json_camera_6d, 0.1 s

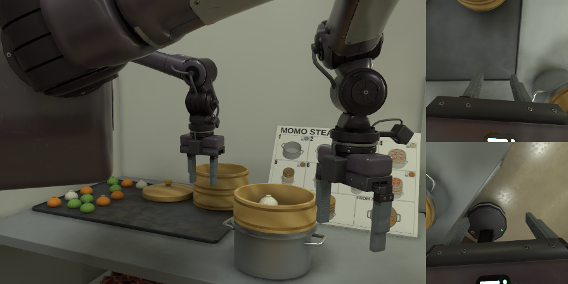R 208 132 600, -1 99 15, 38 14 -91, 110. L -27 101 1042, 2 98 19, 88 8 -47, 52. Base. Camera 400, 1 -99 -15
{"right": {"position": [0.208, 0.132, 0.600], "rotation": [0.926, -0.043, 0.375, 0.377, 0.143, -0.915], "gripper": 0.110}, "left": {"position": [-0.027, 0.101, 1.042], "rotation": [0.472, -0.175, 0.864, 0.882, 0.076, -0.466], "gripper": 0.052}, "base": [0.000, 0.000, 0.000]}

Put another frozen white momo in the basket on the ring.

{"right": {"position": [0.209, 0.132, 0.600], "rotation": [0.926, -0.044, 0.375, 0.377, 0.143, -0.915], "gripper": 0.110}, "left": {"position": [-0.053, 0.117, 1.087], "rotation": [0.467, -0.190, 0.863, 0.884, 0.078, -0.461], "gripper": 0.052}, "base": [0.000, 0.000, 0.000]}
